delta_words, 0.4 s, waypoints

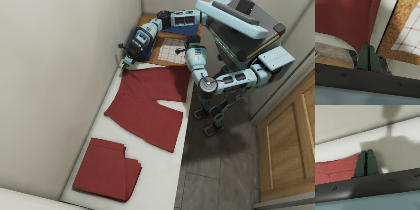R -225 996 910, -48 88 -7, 19 18 96, 3. L 210 972 906, 1 100 1, 18 -1 98, 2. Base. Camera 1059, 0 85 52, 100 0 0

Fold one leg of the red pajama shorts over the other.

R right 3 up 21 away 5 tipnear 3 close 2 L right 2 up 37 tipaway 1 close 2 B500500500
